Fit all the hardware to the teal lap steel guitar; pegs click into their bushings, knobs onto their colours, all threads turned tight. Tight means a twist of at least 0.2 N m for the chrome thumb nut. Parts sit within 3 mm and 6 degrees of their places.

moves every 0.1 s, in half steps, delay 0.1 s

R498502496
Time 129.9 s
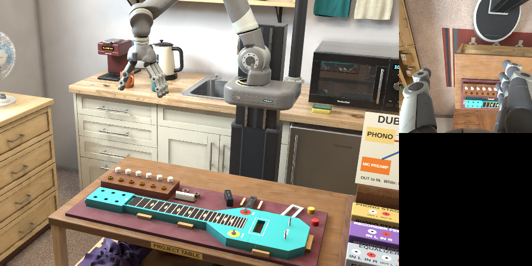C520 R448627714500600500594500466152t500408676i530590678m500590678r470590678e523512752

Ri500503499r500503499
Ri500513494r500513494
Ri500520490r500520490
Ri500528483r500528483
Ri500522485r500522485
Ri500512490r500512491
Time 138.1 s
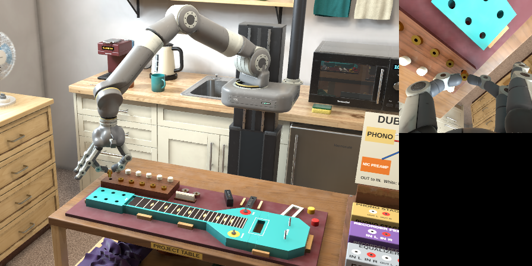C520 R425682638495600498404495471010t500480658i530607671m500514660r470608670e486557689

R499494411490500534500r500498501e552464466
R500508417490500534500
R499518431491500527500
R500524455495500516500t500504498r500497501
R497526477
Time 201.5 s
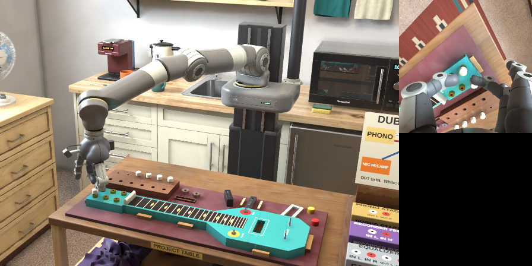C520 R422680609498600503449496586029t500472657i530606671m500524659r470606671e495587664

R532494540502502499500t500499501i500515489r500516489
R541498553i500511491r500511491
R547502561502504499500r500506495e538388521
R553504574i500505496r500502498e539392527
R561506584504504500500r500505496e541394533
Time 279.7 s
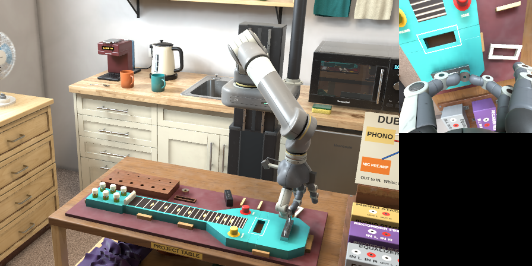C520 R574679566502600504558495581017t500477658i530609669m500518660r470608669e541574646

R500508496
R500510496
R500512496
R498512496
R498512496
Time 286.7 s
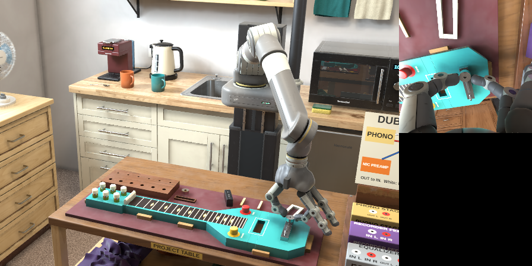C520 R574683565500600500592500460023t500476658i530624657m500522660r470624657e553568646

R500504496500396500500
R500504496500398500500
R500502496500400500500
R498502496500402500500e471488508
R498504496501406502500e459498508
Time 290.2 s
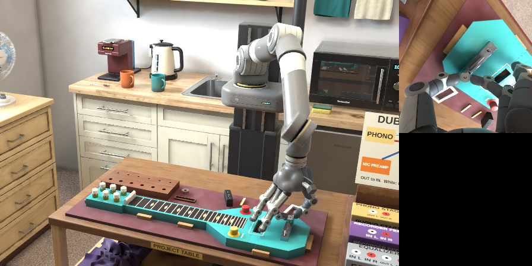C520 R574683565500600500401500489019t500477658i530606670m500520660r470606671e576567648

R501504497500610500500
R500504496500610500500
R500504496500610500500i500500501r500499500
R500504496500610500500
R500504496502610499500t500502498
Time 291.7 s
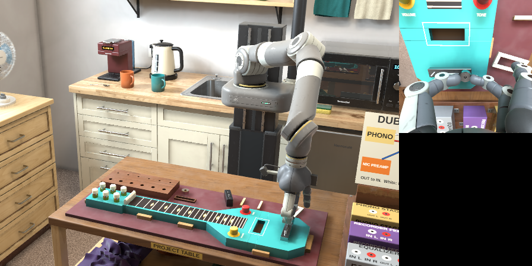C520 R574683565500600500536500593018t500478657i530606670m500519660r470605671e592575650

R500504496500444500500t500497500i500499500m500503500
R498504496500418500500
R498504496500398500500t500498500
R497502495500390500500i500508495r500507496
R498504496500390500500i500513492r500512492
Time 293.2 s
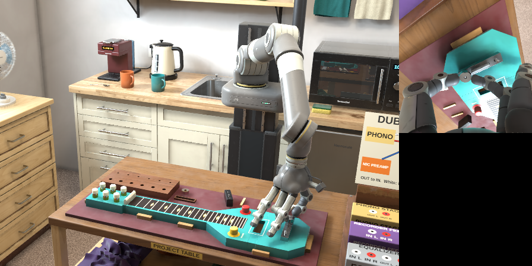C520 R574684565500600500437500422023t500475657i530618662m500522660r470624657e568567647

R501502497500390500500
R498502496500390500500i500503497
R498504496502392499500
R498506496502394499500i500505496
R500504496500396500500
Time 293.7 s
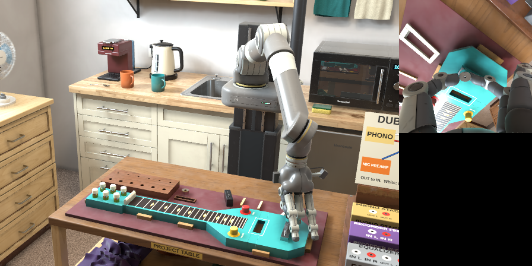C520 R574683565500600500527500404023t500475657i530616665m500522660r470624657e562567647

R501502497500396500500
R501504497500396500500i500505496
R498504496500396500500i500505496
R500504496500394500500
R498504496500394500500
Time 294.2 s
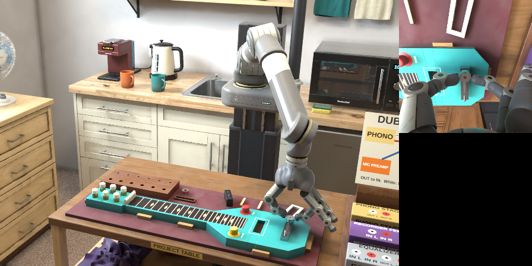C520 R574683565500600500598500481023t500475657i530623658m500522660r470624657e553568646

R498504496500396500500
R500504496500398500500i500502498
R500504496501398502500e471492506
R500502496501408502500e458498506
R497502495500448500500i500503497
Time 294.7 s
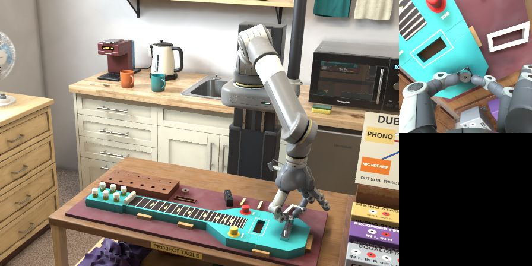C520 R574684565499600500569501572023t500475657i530623659m500522660r470624657e545571646

R498504496502484499500
hold
R500504496500502500500
hold
R498502496
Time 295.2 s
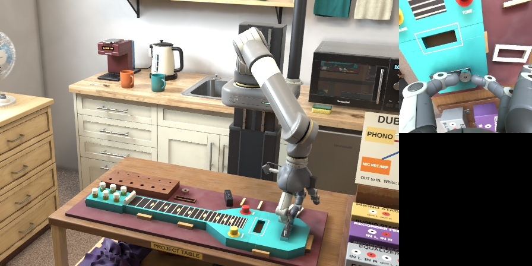C520 R574684565500600500558500581023t500475657i530623659m500522660r470624657e544572646

Rt500505501i500502498m500495500
R500504496500504500500
R500504496500512500500t500505500m500495500
R500504496500530500500t500500499m500498499
R500506496500552500500t500502498i500501499m500495497r500496504
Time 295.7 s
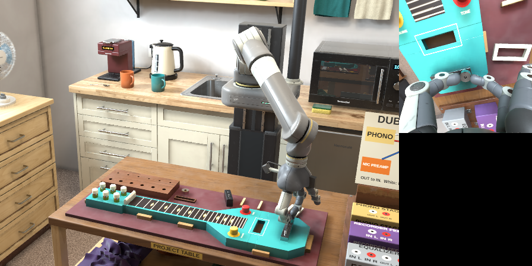C520 R574683565500600500561501579019t500478659i530622660m500520661r470624657e545572646

R500506496502576499500i500497502r500493506e535462511
R500504496502594499500i500495504r500493506
R499504494500602500500i500496503r500493506
R499504494500604500500i500499501r500492506
R497504495500606500500
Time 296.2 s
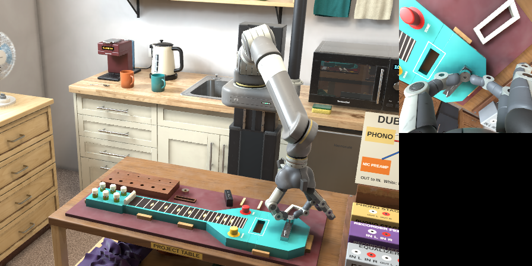C520 R574683565500600500600500506019t500477658i530613667m500519660r470617664e553569646

R500504496500604500500r500498502
R498504496500604500500i500501499r500498501
R498504496500606500500
R500504496500606500500
R500504496500606500500i500498501m500496499r500497502
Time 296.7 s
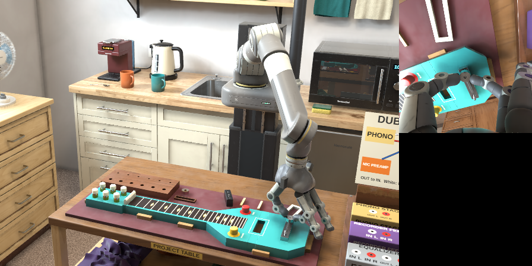C520 R574684565500600500558500418019t500477658i530614666m500519660r470610668e560567647

R500504496500606500500i500497502r500496502
R498504496500608500500i500496503
R498504496500608500500i500496503r500497502
R500504496500610500500
R500504496500610500500i500500499
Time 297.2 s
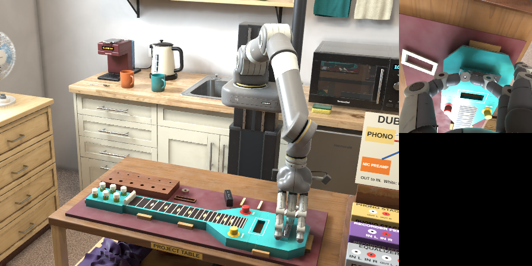C520 R574684565500600500459500409019t500477658i530610669m500519660r470606670e568566647

R500504496500610500500
R500504496500610500500i500500499
R500504496500610500500i500496502
R500504496500610500500
R499504498500610500500
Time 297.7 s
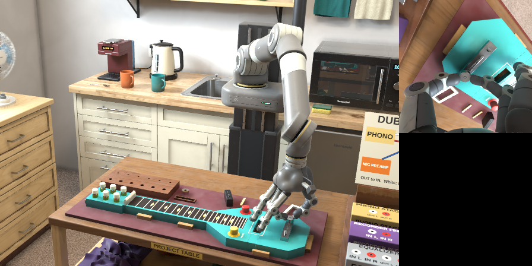C520 R574683565500600500400500492019t500477658i530607669m500519660r470606671e576568648

R501504497500610500500
R501506497502612499500
R501506497500610500500
R501506497500610500500
R501506497500610500500
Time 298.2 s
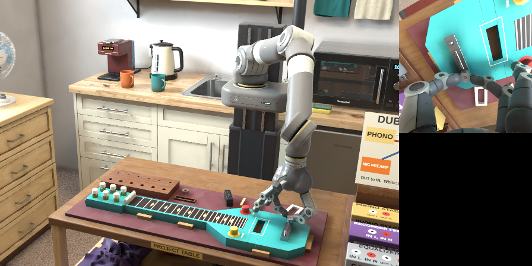C520 R574683565500600500444500583019t500477658i530605671m500520660r470606671e585571649

R502504495500612500500
R502504495500610500500
R502504495500596500500
R502504495500554500500
hold
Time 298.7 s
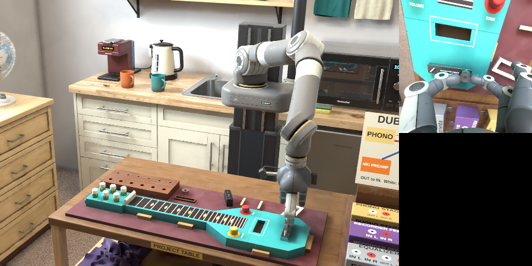C520 R574683565500600499537500593019t500477658i530605671m500520660r470606671e593575651

R500504496500500500500
hold
Rt500502499m500497499
R500506496500494500500t500501500m500499500
R500506496500484500500t500499500m500501500
R500504496500462500500t500497500m500503500
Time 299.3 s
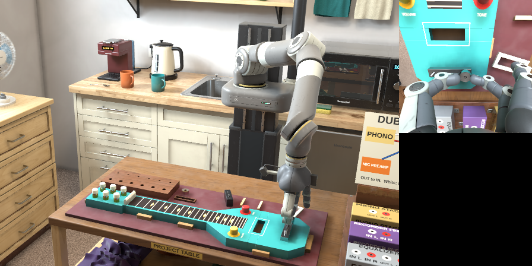C520 R574683565500600499536501593019t500477658i530605671m500520660r470606671e592575651

R497504495503438501500
R495504496501414502500t500498500i500501499r500501499
R498504496500396500500i500510494r500510493
R500502496500390500500i500513492r500514490
R500502496500390500500t500501500i500512492r500514489
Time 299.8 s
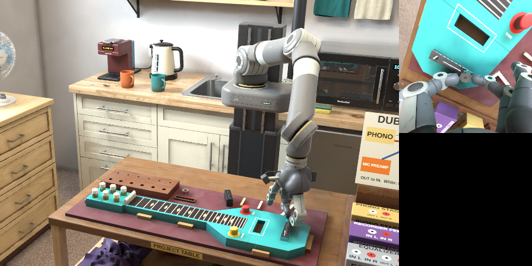C520 R574684565500600500462500593024t500475658i530610668m500523661r470610668e586571649

R500502496502390499500i500510492r500510492
R498504496502390499500i500507494r500506495
R497504495500390500500r500504497
R498504496500392500500i500503498
R500502496500392500500
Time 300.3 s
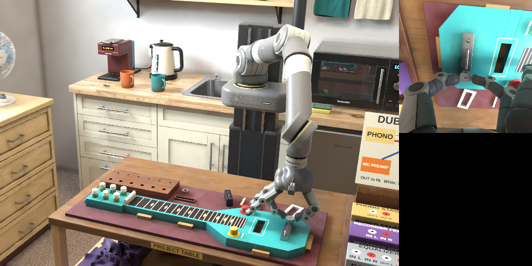C520 R574684565500600500401500512024t500476658i530623658m500523661r470624657e577568648

R500504496502390499500i500501499
R498504496502390499500
R498504496500390500500
R500502496500390500500
R500502496502392499500
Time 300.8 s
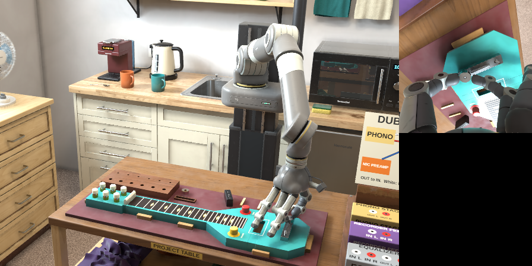C520 R574684565500600500441499419024t500476658i530625657m500523661r470624657e568566647

R500502496502392499500
R498504496500390500500
R500504496500390500500
R500504496502394499500
R500504496502396499500
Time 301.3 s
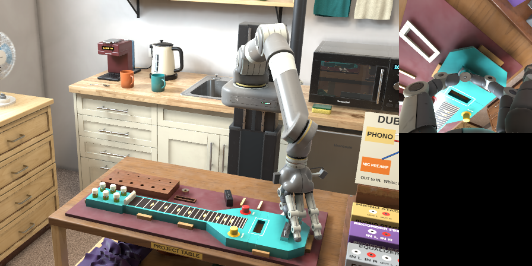C520 R574684565500600500540500409024t500476658i530625657m500523661r470624657e560567647

R498504496500396500500
R499502498500396500500
R499504498500394500500
R500504496500394500500
R500504496500396500500
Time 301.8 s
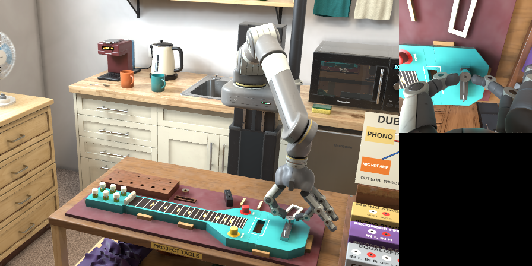C520 R574684565500600500599500486024t500476658i530625657m500523661r470624657e553568646

R500504496500396500500
R498504496500396500500
R498502496500400500500
R500502496500416500500e472488507
R500504496501456502500
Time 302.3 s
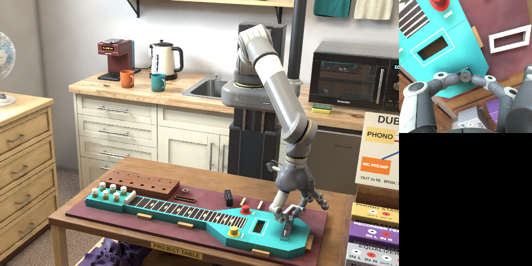C520 R574684565500600499567500574024t500476658i530625657m500523661r470624657e546570646

hold
R500504496500500500500
R498502496
R498502496502502499500t500505500m500494500
R498502496502506499500
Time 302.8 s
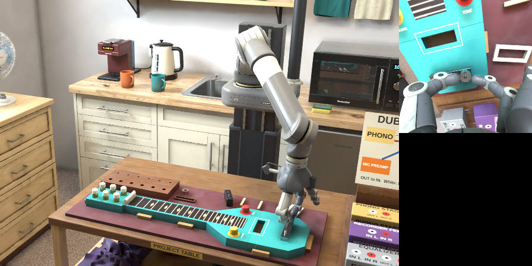C520 R574684565500600500558501581024t500476658i530625657m500523661r470624657e546571646

R500504496500516500500
R500504496500534500500t500499499m500498499
R500506496500556500500t500501498i500496503m500495497r500497503
R500506496500580500500i500493506r500493506e525466510
R500504496500596500500i500493506m500496498r500493506
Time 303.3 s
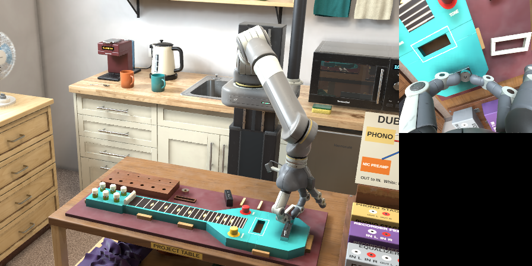C520 R574684565500600500582500557018t500478658i530623658m500519660r470623658e550569646

R499504494500602500500i500492506r500493506
R497504495500606500500i500492506r500493505
R497504495500606500500i500492506r500495504
R498504496500606500500i500493505
R498504496500606500500i500494504r500497502
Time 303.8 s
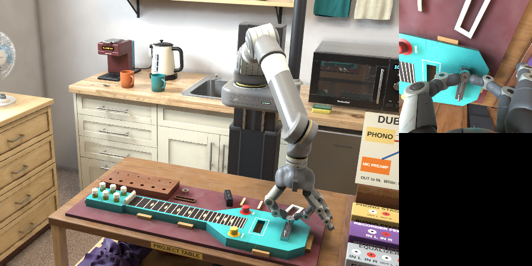C520 R574684565500600500593500462018t500478658i530611667m500519660r470614666e556567646

R498504496500604500500r500500499
R498504496500604500500i500497502r500501499
R498504496500606500500r500498501
R498504496500606500500r500494504
R500504496500608500500r500495503
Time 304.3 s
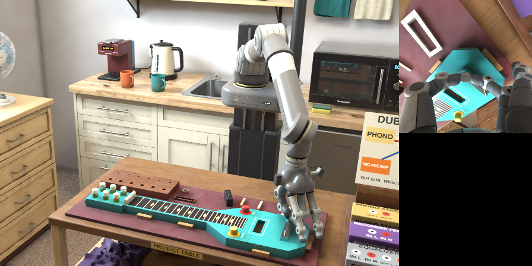C520 R574684565500600500517500401018t500478658i530606671m500519660r470612667e564567647

R500504496500610500500r500496502
R500504496500610500500
R500504496500610500500
R500504496500610500500
R500504496500610500500
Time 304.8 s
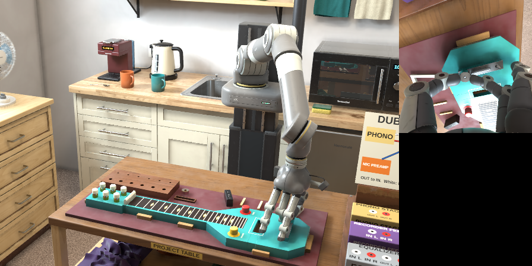C520 R574684565500600500422500437018t500478658i530606671m500518660r470606670e572567648

R500504496500612500500
R500504496500610500500
R500504496500610500500
R501504497500610500500
R500504496500610500500r500499501
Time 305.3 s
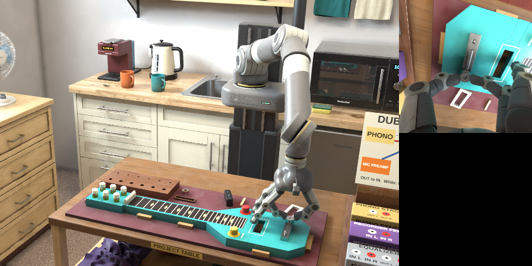C520 R574684565501600500407501537018t500478658i530606671m500519660r470606670e581569649

R500504496500612500500
R500504496501610502500
R502504495501610502500
R502504495500610500500
R500504496500612500500
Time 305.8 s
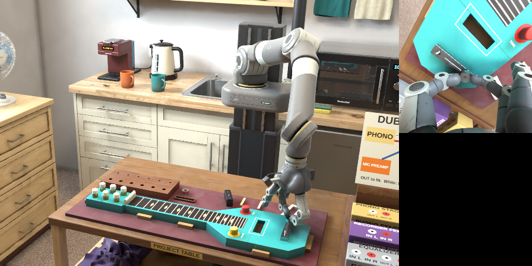C520 R574684565500600500488500599018t500478658i530606671m500519660r470605671e590574650

R500504496500590500500
R500504496500544500500
hold
hold
R500504496500494500500m500497499
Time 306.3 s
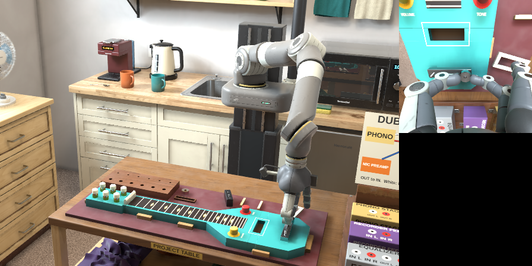C520 R574684565500600500539500592018t500478658i530606671m500519660r470605671e593576650

R500504496500488500500t500501500m500499500
R500504496500468500500t500499500m500501500
R498504496500444500500t500498500m500503500
R496504497501418502500t500497500
R498504496501400502500t500498500i500504497r500505497
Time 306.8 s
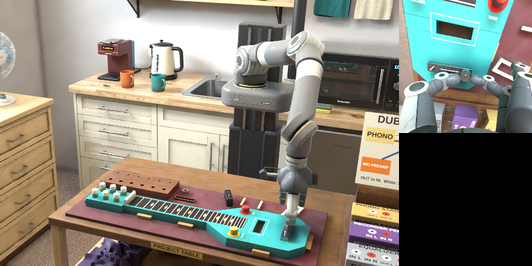C520 R574684565500600499507501600020t500477658i530606671m500521660r470605671e590573650

R499502494500392500500i500511492r500512492
R500502496502390499500i500515490r500515490
R498502496502392499500i500513490r500513490
R498504496500392500500i500509493r500508493
R498504496500392500500r500505496
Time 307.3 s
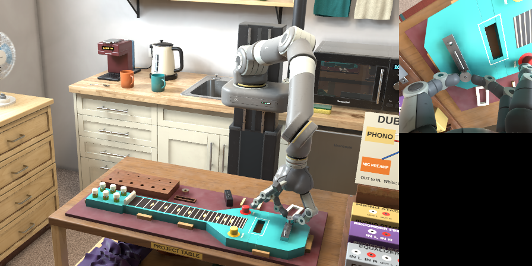C520 R574684565500600500418500557023t500476657i530620661m500522660r470620661e581569649

R500504496502392499500i500503497r500503497
R499502494502392499500
R498504496500392500500i500501499
R500502496499392498500
R500504496502392499500
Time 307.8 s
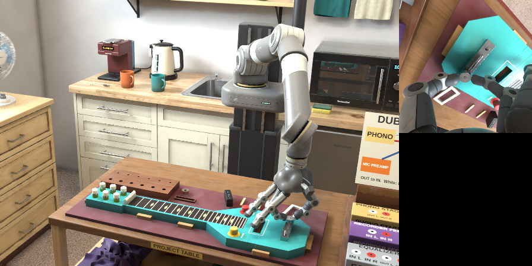C520 R574684565500600500406500467023t500476658i530624657m500522660r470624657e574567648

R497504495500392500500
R500504496500392500500
R501502497500392500500
R501502497502392499500
R498504496502392499500
